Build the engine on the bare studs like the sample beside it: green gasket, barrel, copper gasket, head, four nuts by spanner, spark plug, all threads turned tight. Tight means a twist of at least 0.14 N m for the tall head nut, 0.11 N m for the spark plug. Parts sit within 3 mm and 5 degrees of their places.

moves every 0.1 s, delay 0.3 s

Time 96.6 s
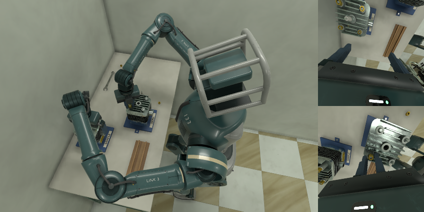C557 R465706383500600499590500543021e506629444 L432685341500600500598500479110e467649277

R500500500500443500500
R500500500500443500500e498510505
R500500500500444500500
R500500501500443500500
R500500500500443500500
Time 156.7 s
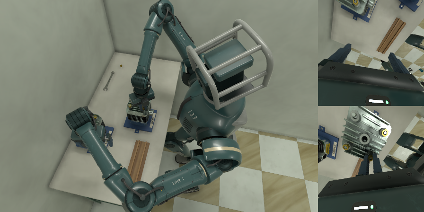C557 R483706380500600500588500547016e504612441 L439685324500600500600500502110e488649269

R500499499499468500500
R500499499499450500500
R500500500500444500500
R500499500500444500500
R500499500500443500500e491516510
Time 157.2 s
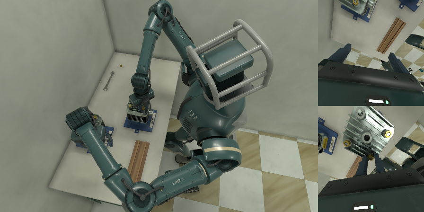C557 R483705380500600499576501565021e503614444 L439685324500600500600500502110e488649269

R500500500500443500500
R500499500500443500500
R500499500499443500500e493515508
R500500500499443500500
R500500500500443500500
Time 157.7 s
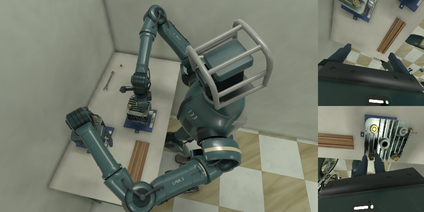C557 R483705380500600499478501598021e496624450 L439685324500600500600500502110e488649269

R500500501500443500500e493514504
R500500501500443500500
R501501500500443500500
R500501500500443500500e495512502
R500500500500443500500
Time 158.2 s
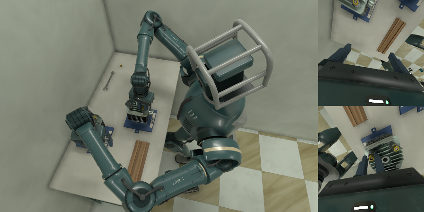C557 R483705380501600499403501526021e492632453 L439685324500600500600500502110e488649269

R500499500500443500500
R500500500500443499500e495511501
R499501500500444499500
R500500500500443500500e496510501
R500500500500443500500
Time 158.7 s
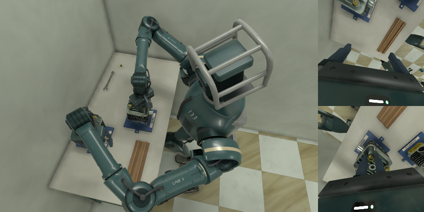C557 R483705380500600500433500426021e489640455 L439685324500600500600500502110e488649269

R500500500500443500500e497509501
R500500500499443500500
R500500500499443500500e498509502
R500500500500452500488
R500500500500474500500
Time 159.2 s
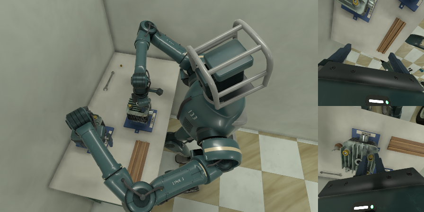C557 R483705380500600500534500406021e487646455 L439685324500600500600500502110e488649269

hold
hold
R500501500500509500500
R500501500500531500496
R500501500500549500500e503490499
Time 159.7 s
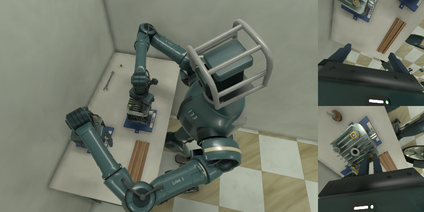C557 R483705380500600499585500447012e486649456 L439685324500600500600500502110e488649269

R500501499500556500500
R500501499500557500500
R501501499500556500500e504488500
R501501499500557500500
R501501499500556500500
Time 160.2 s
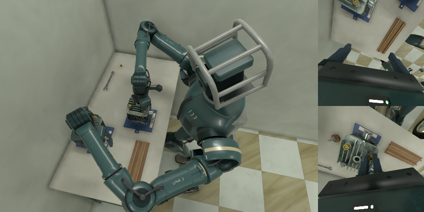C557 R483705380500600500536500407012e487646456 L439685324500600500600500502110e488649269

R501501499500556500500e504489498
R501501499500557500500
R501501499500556500500
R501501499500556500500e505487497
R500500498500556500500
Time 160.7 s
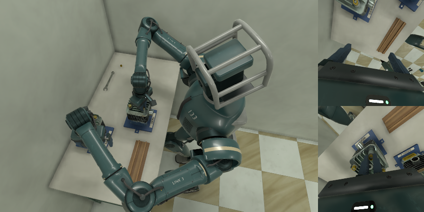C557 R483705380500600500434500424012e489640455 L439685324500600500600500502110e488649269

R500500498500557500500
R500500498500557501500e506486496
R500500498500557501500
R500500498500557500500e507484495
R500500498499556500500
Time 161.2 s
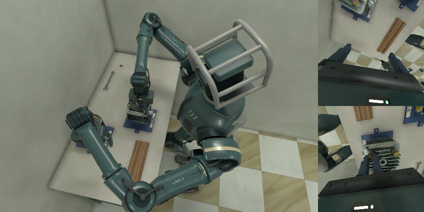C557 R483705380501600500402501522012e492633453 L439685324500600500600500502110e488649269

R500500498500556501500
R500500498500557500500e509482491
R500500498500557500500
R500500498500556500500
R500500498500556500500
